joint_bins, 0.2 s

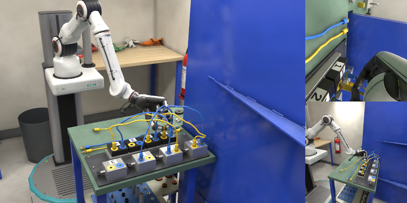R joints -18 45 107 -18 -50 -44, 759 289 100, 89 0 -46, 0 100 0, 0, tips 26 56 155, 26 74 158, 9 64 89, -14 61 79, -31 59 72. Torso joints 590. Base. Camera 1834 -302 787, -82 40 -41, 43 90 2

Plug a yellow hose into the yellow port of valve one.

128 130 127 129 127 127 1 128 128 128 128 128 128 128 128 128 128 128 128 128 128 128 128 128 128 128
